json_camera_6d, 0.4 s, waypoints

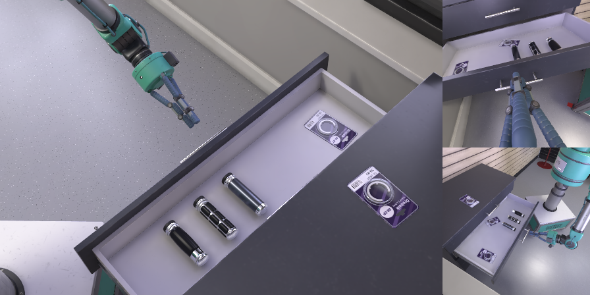R -74 -71 1500, 63 77 -7, -53 37 -76, 8. Camera 1307, -7 -56 -82
{"arm": {"position": [-0.074, -0.071, 1.500], "rotation": [0.560, -0.522, -0.643, -0.534, 0.366, -0.762], "gripper": 0.008}}

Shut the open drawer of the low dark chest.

{"arm": {"position": [-0.041, -0.020, 1.515], "rotation": [0.560, -0.520, -0.645, -0.528, 0.376, -0.762], "gripper": 0.006}}
